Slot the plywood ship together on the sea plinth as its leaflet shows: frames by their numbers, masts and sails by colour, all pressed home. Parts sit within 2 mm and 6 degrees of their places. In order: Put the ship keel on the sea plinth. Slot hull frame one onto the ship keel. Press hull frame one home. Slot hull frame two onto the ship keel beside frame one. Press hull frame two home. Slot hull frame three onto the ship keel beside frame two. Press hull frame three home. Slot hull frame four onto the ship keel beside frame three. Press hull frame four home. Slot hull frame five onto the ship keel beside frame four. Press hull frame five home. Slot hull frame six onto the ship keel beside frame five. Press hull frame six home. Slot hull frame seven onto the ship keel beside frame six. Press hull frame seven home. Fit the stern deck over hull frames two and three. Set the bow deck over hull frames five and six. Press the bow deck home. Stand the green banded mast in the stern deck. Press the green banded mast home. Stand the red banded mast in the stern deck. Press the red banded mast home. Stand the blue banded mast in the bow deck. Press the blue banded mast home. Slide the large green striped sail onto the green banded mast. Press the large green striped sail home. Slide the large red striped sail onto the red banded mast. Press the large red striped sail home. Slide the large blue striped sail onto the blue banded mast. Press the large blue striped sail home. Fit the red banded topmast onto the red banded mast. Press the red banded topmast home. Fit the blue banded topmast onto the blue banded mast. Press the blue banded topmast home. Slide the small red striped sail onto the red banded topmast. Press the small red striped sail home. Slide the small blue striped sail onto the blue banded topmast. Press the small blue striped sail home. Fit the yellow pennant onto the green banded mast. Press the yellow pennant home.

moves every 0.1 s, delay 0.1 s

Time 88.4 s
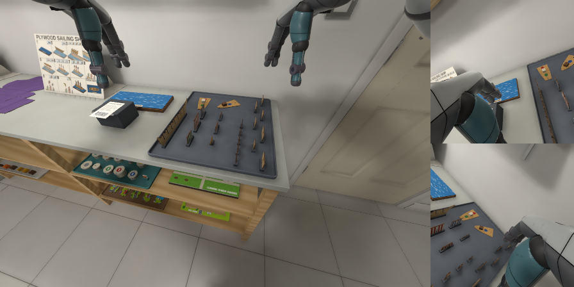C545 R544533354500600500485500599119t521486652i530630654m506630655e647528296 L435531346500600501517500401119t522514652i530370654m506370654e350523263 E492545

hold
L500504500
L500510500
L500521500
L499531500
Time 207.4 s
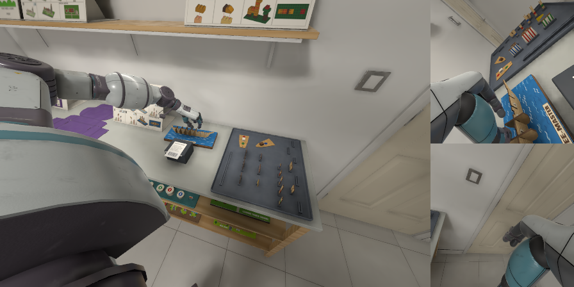C544 R640538276500600500573500568119t521486652i530630654m506630655e645542162 L467637432513596526401510509012t521466653i523422655m509446592e372538346 E548544

L497497496491487505500
L496500495490485505500
L495500496491485505500t500498500
L495500496491485505500
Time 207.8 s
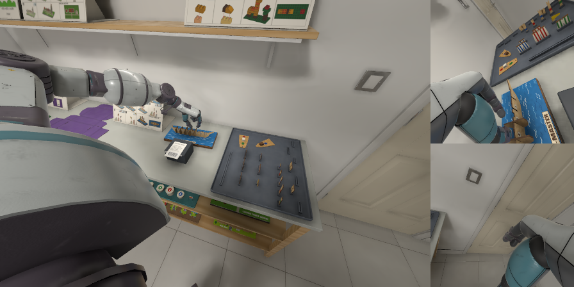C544 R640538276500600500573500568119t521486652i530630654m506630655e645542162 L465635430502599514401504488010t521463653i523422655m509446592e371535345 E548544

L495499496491486505500
L496500495491487505500
L497500496492489504500
L498502497494492503500
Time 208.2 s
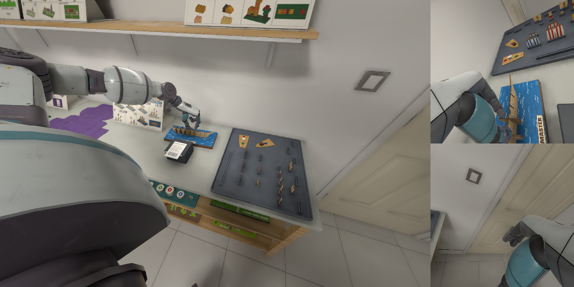C544 R640538276500600500573500568119t521486652i530630654m506630655e645542162 L463635427494600500405494469008t521462654i523422655m509446592e372535346 E548544

L498504499497494502500
L499507499498497501500
L499509499
L500511500
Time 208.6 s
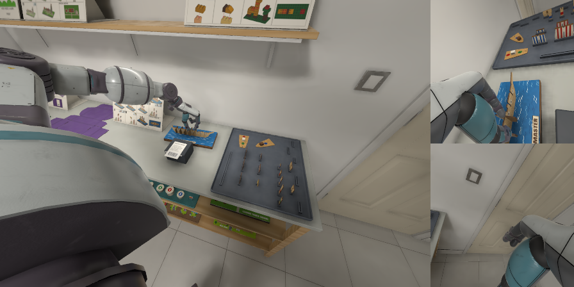C544 R640538276500600500573500568119t521486652i530630654m506630655e645542162 L462637427492600495408490463008t521462654i523422655m509446592e372536346 E548544

L500511500
L499511500
Li500497501
Li499496501
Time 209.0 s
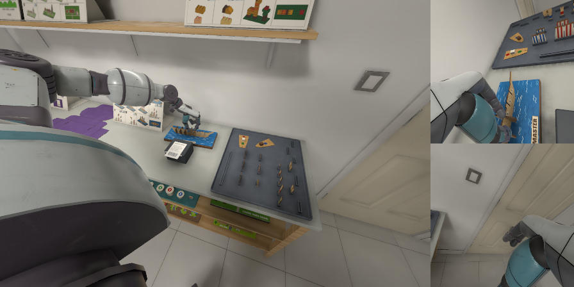C544 R640538276500600500573500568119t521486652i530630654m506630655e645542163 L462638427493600496407492463007t521462654i524424654m509446592e373536347 E548544

hold
L498508499t500501500i499494501
L498501499t500504500i499490501
L500491499i499489501
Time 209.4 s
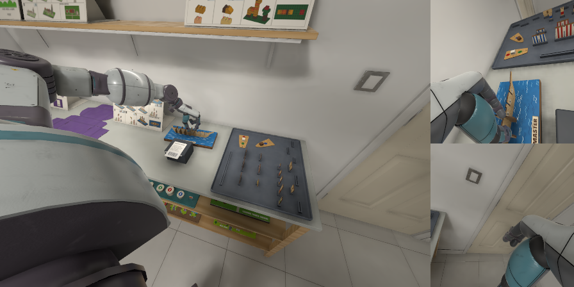C544 R640538276500600500573500568119t521486652i530630654m506630655e645542162 L462638427493600496407492463008t521463654i524423654m509446592e372536347 E548544

L510479496i499490501
L523470491500502500500i499498500
L537475485500504499500i500503500
L548485480500505498500i500505500
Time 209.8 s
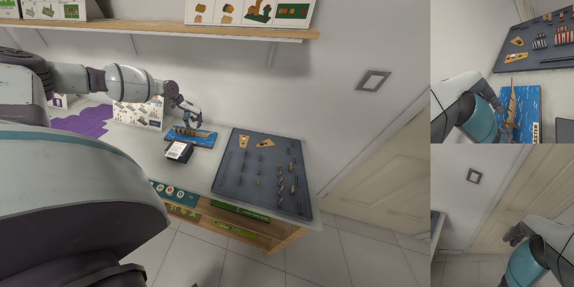C544 R640537276500600500573500568119t521486652i530630654m506630655e645542162 L468629424492600495407491465016t521466654i522413655m509446592e373535346 E548544

L553495479500506498500
L554499479500506498500
L554501479499505497500
L554501478499504497500
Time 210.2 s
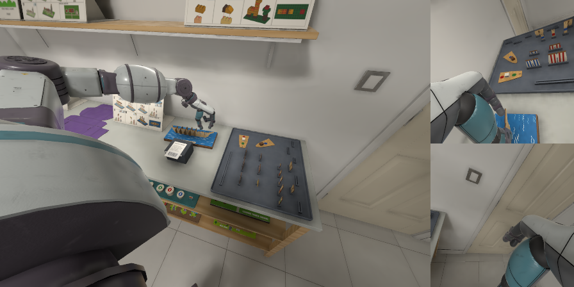C544 R640538276500600500573500568119t521486652i530630654m506630655e645542162 L490627416494600496404494472014t521466654i523418655m509446592e379544352 E548544

L554501478500505498500
L555501477501505498500e526526516
L555500478500505498500
L554500479500505497500
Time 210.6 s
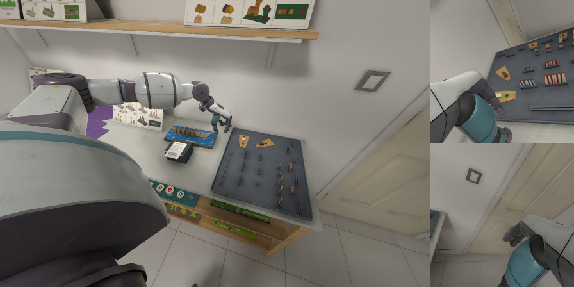C544 R640538276500600500573500568119t521486652i530630654m506630655e645542162 L512627407497600496402496479014t521466654i523418655m509446592e389555359 E548544

L553502478500505497500
L553501478500504497500
L554500478500504498500
L554501478501505498500e540522513
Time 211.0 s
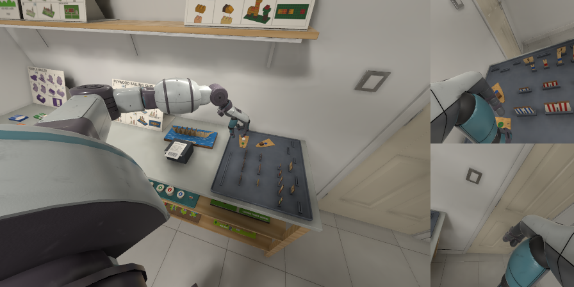C544 R640538276500600500573500568119t521486652i530630654m506630655e645542162 L535628399500600496401500485014t521466654i523418655m509446592e404567365 E548544

L554501478501505498500
L553501478501505498500
L553501478501505497500
L553500478501505497500
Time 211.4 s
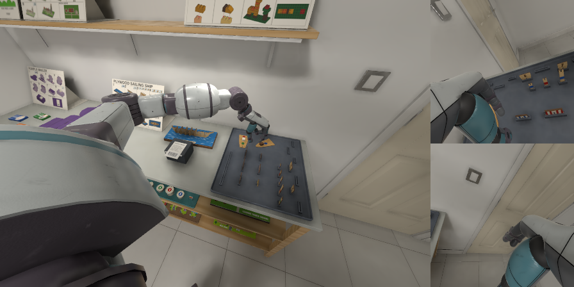C544 R640537275500600500573500568119t521486652i530630654m506630655e645542162 L557628390502600497400502492014t521466654i523418655m509446592e421576369 E548544

L554500478500504497500
L554501478501504498500e547515504
L553503478501505498500e548513502
L552505478501506497500e546513499
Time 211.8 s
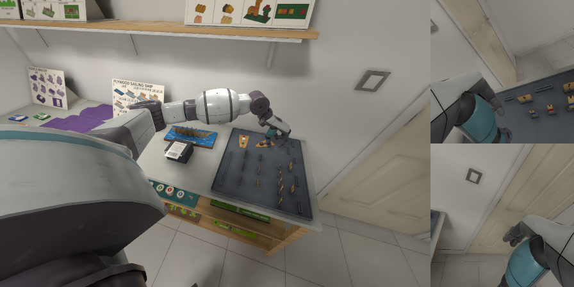C544 R640537275500600500573500568119t521486652i530630654m506630655e645542162 L580628381505600497400505499014t521466654i523418655m509446592e441582371 E548544

L547510481501505497500e542514497
L538516484501503498500e535514495
L524520490501502498500e521513495
L512517495
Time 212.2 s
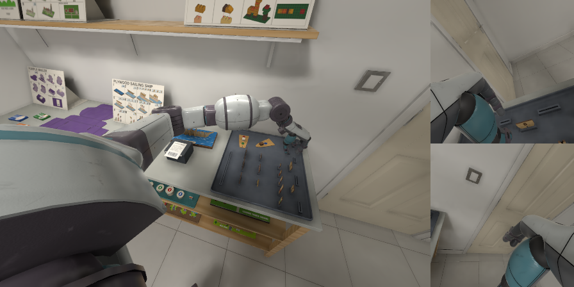C544 R640538275500600500573500568119t521486652i530630654m506630655e645542162 L598633374507600497400507505014t521466654i523418655m509446592e456588369 E548544

L502512499
L500504500
hold
hold
